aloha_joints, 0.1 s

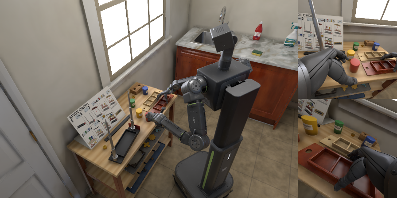R joints 49 2 -82 53 57 -29 26, 527 123 38, -19 29 -94, 85 53 0, 81, tips 13 -10 103, 18 89 104, 3 90 105, -11 90 102, -24 88 86. L joints -48 12 30 131 52 -38 31, 309 332 153, 45 -54 -71, -77 -64 0, 59, tips 12 -5 105, 18 -77 106, 3 -77 105, -10 -77 102, -22 -75 92. Torso joints 832. Base. Camera -624 853 1217, 68 -35 -64, -49 -87 -4
[-0.829, 0.212, 0.528, 2.289, 0.912, -0.668, 0.542, 0.73, 0.012, -0.005, 0.105, 0.018, -0.077, 0.106, 0.003, -0.077, 0.105, -0.010, -0.077, 0.102, -0.022, -0.075, 0.092, 0.856, 0.042, -1.426, 0.922, 0.986, -0.514, 0.457, 1.00, 0.013, -0.010, 0.103, 0.018, 0.089, 0.104, 0.003, 0.090, 0.105, -0.011, 0.090, 0.102, -0.024, 0.088, 0.086, 0.832, 0.000, 0.000, 0.000]

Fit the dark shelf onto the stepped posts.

[-0.829, 0.212, 0.528, 2.289, 0.912, -0.668, 0.541, 0.73, 0.012, -0.005, 0.105, 0.018, -0.076, 0.105, 0.003, -0.076, 0.105, -0.010, -0.077, 0.102, -0.023, -0.078, 0.091, 0.839, 0.017, -1.428, 0.870, 0.978, -0.481, 0.446, 1.00, 0.013, -0.010, 0.103, 0.018, 0.089, 0.104, 0.003, 0.090, 0.105, -0.011, 0.090, 0.102, -0.024, 0.088, 0.086, 0.832, 0.000, 0.000, 0.000]
